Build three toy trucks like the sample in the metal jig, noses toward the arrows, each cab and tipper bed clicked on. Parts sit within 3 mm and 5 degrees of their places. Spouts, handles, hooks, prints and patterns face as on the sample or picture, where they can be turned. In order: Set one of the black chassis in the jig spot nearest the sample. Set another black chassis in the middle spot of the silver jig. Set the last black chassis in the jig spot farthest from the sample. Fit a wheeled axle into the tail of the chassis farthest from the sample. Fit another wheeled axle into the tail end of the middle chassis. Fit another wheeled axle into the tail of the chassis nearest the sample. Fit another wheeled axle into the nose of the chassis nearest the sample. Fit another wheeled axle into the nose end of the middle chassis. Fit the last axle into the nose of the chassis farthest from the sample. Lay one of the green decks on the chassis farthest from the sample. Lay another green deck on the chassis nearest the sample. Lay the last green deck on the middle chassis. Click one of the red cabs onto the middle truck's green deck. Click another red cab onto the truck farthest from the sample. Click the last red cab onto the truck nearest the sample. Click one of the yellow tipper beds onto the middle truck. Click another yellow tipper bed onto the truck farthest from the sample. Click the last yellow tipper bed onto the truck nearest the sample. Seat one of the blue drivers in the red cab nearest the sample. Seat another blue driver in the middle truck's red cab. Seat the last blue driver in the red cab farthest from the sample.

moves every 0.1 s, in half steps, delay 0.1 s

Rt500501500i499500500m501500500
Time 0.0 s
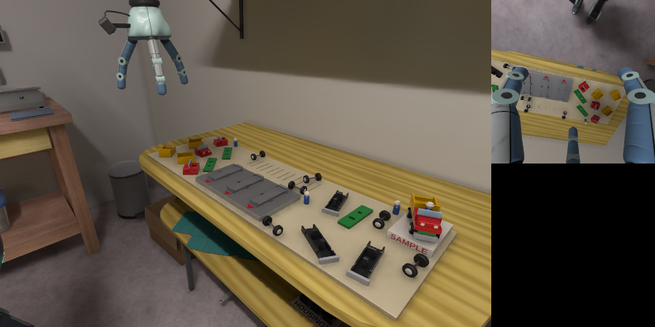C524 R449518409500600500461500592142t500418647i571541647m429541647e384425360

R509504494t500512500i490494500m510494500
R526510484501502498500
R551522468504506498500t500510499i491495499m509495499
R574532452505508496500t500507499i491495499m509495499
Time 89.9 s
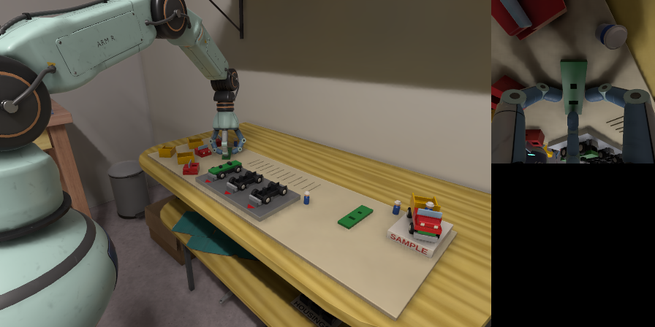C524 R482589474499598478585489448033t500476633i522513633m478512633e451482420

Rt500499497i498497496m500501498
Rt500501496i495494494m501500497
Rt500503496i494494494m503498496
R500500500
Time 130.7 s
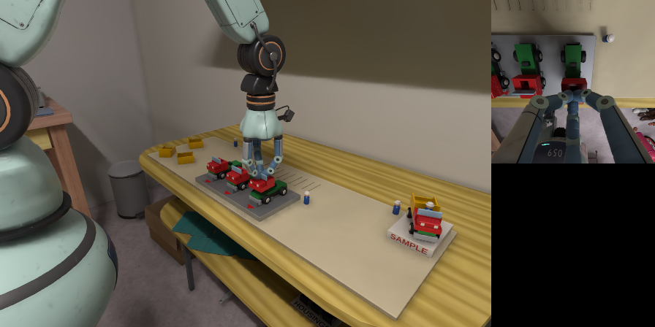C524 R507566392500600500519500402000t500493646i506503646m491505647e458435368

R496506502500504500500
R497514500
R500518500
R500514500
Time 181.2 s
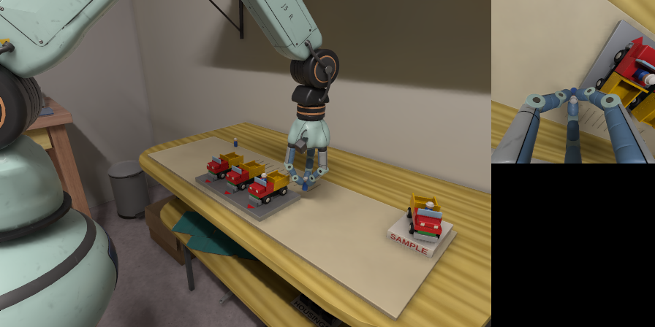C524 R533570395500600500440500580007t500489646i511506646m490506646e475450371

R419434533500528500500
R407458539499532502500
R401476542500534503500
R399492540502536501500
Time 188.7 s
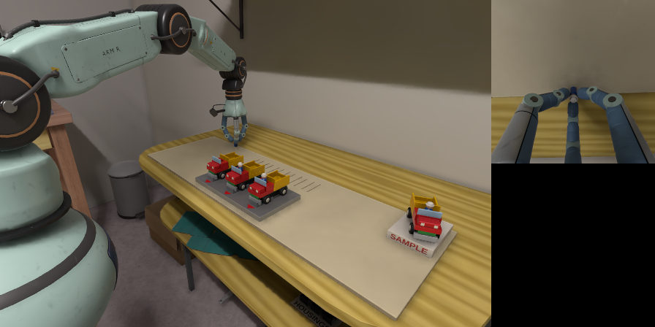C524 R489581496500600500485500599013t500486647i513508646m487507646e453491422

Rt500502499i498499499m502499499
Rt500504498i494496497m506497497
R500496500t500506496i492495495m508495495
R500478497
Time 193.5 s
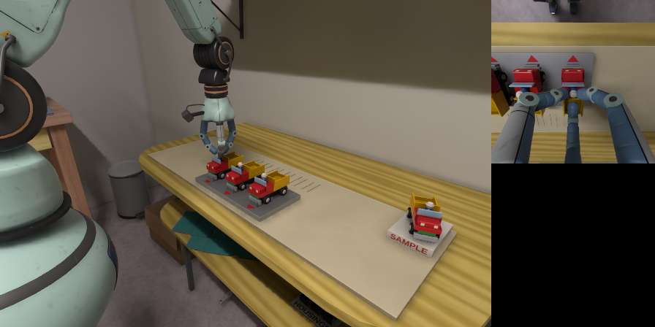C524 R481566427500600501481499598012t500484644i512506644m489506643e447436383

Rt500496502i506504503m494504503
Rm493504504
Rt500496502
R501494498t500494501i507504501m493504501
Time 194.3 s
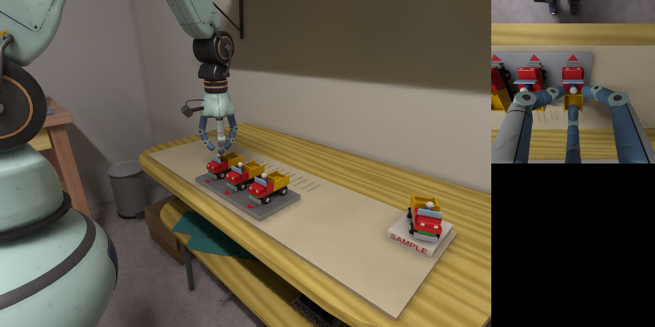C524 R481563427500600501481499598030t500477647i520512647m480512646e446435381

hold
R500486500t500488500i510506500m489506501
R500470500t500476500i521512500m479512501
R500454500t500477500i520511500m480512500
R500444500
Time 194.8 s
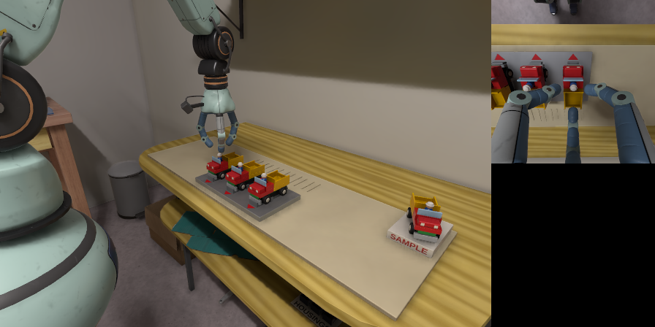C524 R481560427500600501482499598051t500465647i529517647m471517647e445434379

R500438500
R500438500m498501500
R500438500i501501500
R500438500
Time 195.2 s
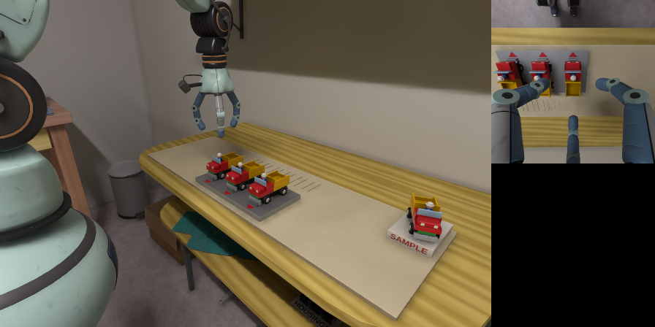C524 R481547427500600501482499598080t500451647i541524647m458524647e440429373

R500450500
R500466500
R500484500
R500494500
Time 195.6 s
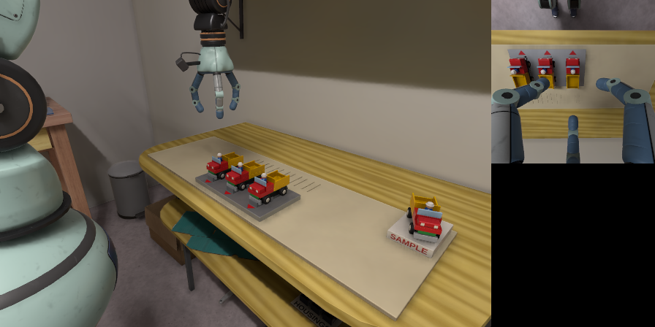C524 R481536427500600501481499598081t500451647i542524647m458525647e437426369

hold
hold
hold
hold
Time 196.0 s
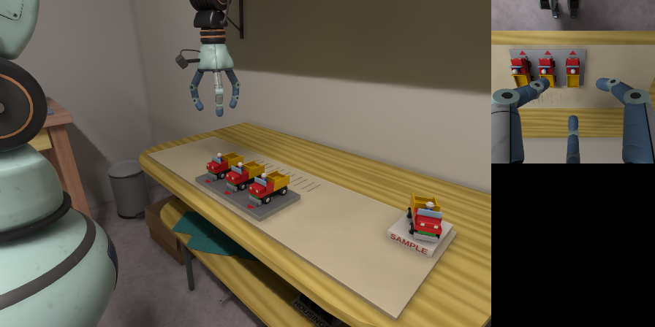C524 R481535427500600501481499598081t500451647i542524647m458525647e436426368

hold
hold
hold
hold
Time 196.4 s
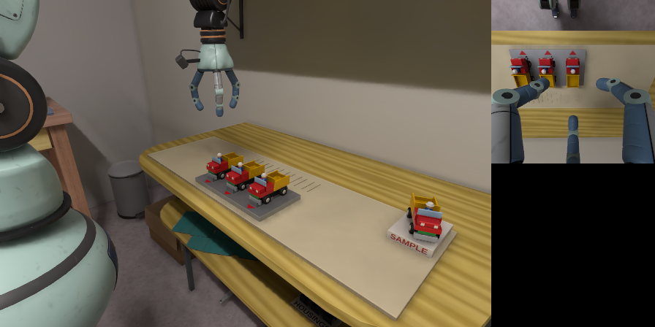C524 R481535427500600501481499598081t500451647i542524647m458525647e436426368

done
